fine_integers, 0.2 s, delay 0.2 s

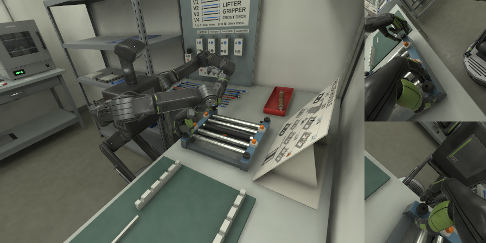R 414 -78 71, -1 0 -100, -99 -12 1, 34, tips 15 22 125, 24 71 126, 6 71 125, -10 42 63, -22 40 56. L 414 199 71, -1 0 -100, 12 99 0, 33, tips 15 -23 124, 24 -71 126, 7 -71 125, -10 -40 62, -22 -40 57. Base. Camera 838 -599 552, -54 66 -52, 81 58 -11
41372,-7773,7144,23506,-20769,-133,3385,1523,2214,12483,2392,7115,12592,628,7082,12540,-997,4161,6293,-2198,3959,5643,41422,19909,7117,-1874,-31304,-55,3349,1522,-2269,12410,2355,-7096,12563,672,-7141,12505,-981,-4037,6232,-2206,-4023,5717,0,0,0

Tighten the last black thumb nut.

41413,-7776,7237,30070,-8815,98,3272,1524,2325,12483,2393,7141,12595,627,7144,12551,-995,4121,6528,-2078,3941,5912,41339,19835,7229,8918,-30109,-11,3339,1581,-2225,12419,2363,-7047,12562,673,-7139,12524,-981,-4030,6576,-2089,-3989,5906,3,3,2
